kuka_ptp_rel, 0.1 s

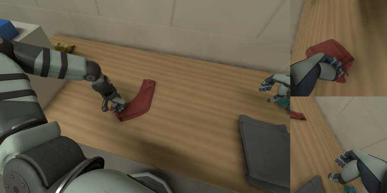R joints 147 29 16 97 12 -20 -45, 575 -236 253, -1 -1 -100, 90 43 -1, 36, tips 13 15 104, 18 63 106, 3 63 105, -11 64 102. L joints 136 60 19 124 41 1 -78, 362 312 56, -31 26 -92, -71 58 40, 0, tips 15 -38 102, 19 -49 105, 3 -43 103, -10 -42 102. Torso joints 729. Base. Head 26 54. Camera 119 32 652, 52 25 -82, 43 -90 0

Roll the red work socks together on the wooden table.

R: PTP_REL {A1 0.07, A2 0.01, A3 -0.01, A4 0.08, A5 0.02, A6 0.03, A7 0.01}
R: GRIP(35.8)
L: PTP_REL {A1 -2.72, A2 -4.26, A3 1.64, A4 -2.29, A5 0.72, A6 -2.17, A7 2.64}
